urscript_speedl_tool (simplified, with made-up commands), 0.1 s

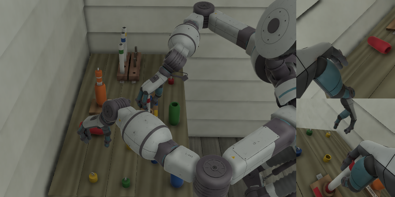R -3 1088 1387, -15 99 -5, -87 -16 -48, 15, tips 18 41 152, 34 75 153, 8 78 154. L -221 1091 1153, 0 100 0, 93 0 -37, 69, tips 21 -13 154, 34 -103 155, 9 -103 155. Base. Camera 1240, 0 60 80, 100 0 0

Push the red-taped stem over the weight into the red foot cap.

right: speedl(in_tool([-0.005, -0.001, 0.044, 0.27, 0.03, -0.01]), a=5)
right: rq_move(254)
right: set_thumb([0.000, 0.000, 0.000])
right: set_index([0.000, 0.000, 0.000])
right: set_middle([0.000, 0.000, 0.000])
left: speedl(in_tool([0.000, 0.000, 0.000, 0.00, 0.00, 0.00]), a=5)
left: rq_move(106)
left: set_thumb([0.000, 0.000, 0.000])
left: set_index([0.000, 0.000, 0.000])
left: set_middle([0.000, 0.000, 0.000])
set_base([0.000, 0.000, 0.00])
